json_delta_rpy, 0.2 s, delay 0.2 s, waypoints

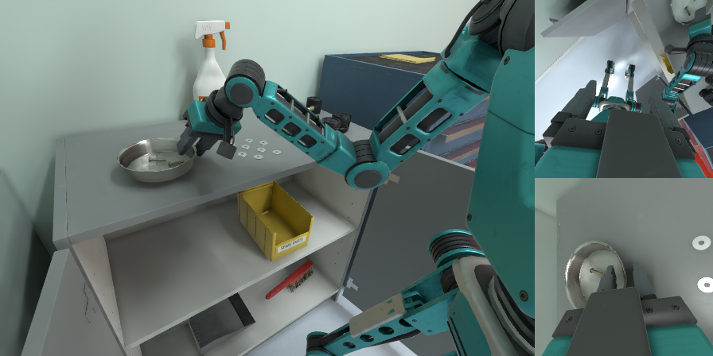R 550 -246 385, 64 -19 -75, -60 -73 -33, 33. L 365 -2 672, 0 0 -100, -1 -100 0, 94. Camera 294 230 642, 15 -83 -53, -98 -20 5

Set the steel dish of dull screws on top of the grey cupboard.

{"right": {"position": {"x": -7.5, "y": 2.6, "z": 5.9}, "rotation": {"roll": 0.3, "pitch": 0.1, "yaw": 0.8}, "grip": 0.42}, "left": {"position": {"x": 0.2, "y": -0.8, "z": -0.1}, "rotation": {"roll": 0.0, "pitch": 0.1, "yaw": 0.5}}}
